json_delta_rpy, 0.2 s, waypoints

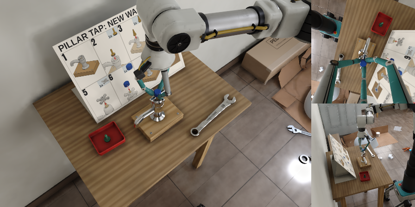R 523 -84 1010, 0 1 -100, 99 -16 0, 16, tips 0 -14 199, 14 6 199, -10 9 199. Base. Camera 177 175 1633, 43 -31 -85, -59 -81 0

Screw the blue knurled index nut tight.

{"arm": {"position": {"x": 0.4, "y": -0.3, "z": 0.8}, "rotation": {"roll": 0.0, "pitch": 0.1, "yaw": -17.5}, "grip": 0.00, "thumb": {"thumb_x": 0.0, "thumb_y": 14.2, "thumb_z": -4.0}, "index": {"index_x": -21.4, "index_y": -5.4, "index_z": -8.0}, "middle": {"middle_x": 15.5, "middle_y": -17.3, "middle_z": -7.9}}, "base": {"forward": -0.1, "left": 0.0, "turn_left": 0.0}}
